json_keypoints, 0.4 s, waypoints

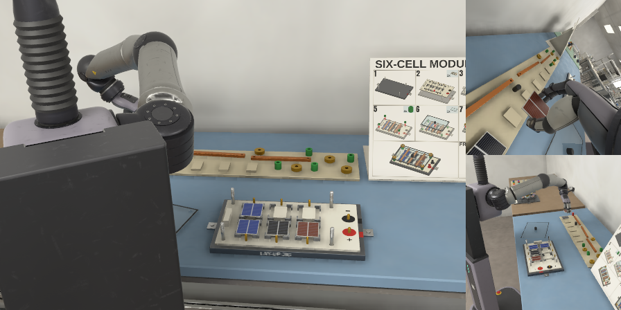R 559 -209 106, -2 -2 -100, -50 -87 3, 41, tips 12 12 104, 20 65 105, 5 65 105, -8 35 50. Base. Camera -769 23 694, 84 -30 -45, -36 -93 -5
{"arm": {"points": [560.8, -206.6, 225.8, 574.0, -183.3, 105.0, 543.7, -235.7, 106.8], "thumb": [11.7, 12.0, 104.3], "index": [20.0, 65.1, 105.2], "middle": [5.2, 65.3, 105.1], "ring": [-8.1, 34.9, 50.3]}, "base": [0.0, 0.0, 0.000]}

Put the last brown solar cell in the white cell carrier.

{"arm": {"points": [558.8, -207.3, 226.9, 568.3, -190.5, 106.2, 545.4, -230.0, 107.6], "thumb": [11.8, 17.9, 103.7], "index": [19.8, 62.4, 104.9], "middle": [5.1, 62.4, 104.5], "ring": [-8.1, 34.9, 50.2]}, "base": [-53.7, -41.2, -0.003]}
